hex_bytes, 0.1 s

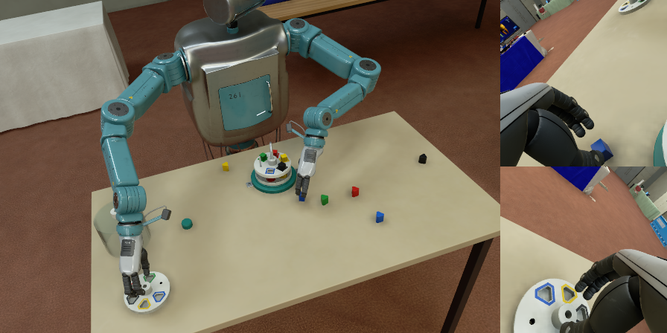R -373 881 630, 0 100 1, -14 0 -99, 42, tips 15 18 124, 24 76 125, 7 75 126. L 71 887 945, -14 99 3, 20 0 98, 29, tips 15 -25 124, 24 -69 125, 6 -69 125. Base. Camera 941, -7 64 77, 99 10 0

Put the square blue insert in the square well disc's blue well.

8008008008008008008E1800800800800800800800800800800800800800800800B30800800800800800800800800800800800800
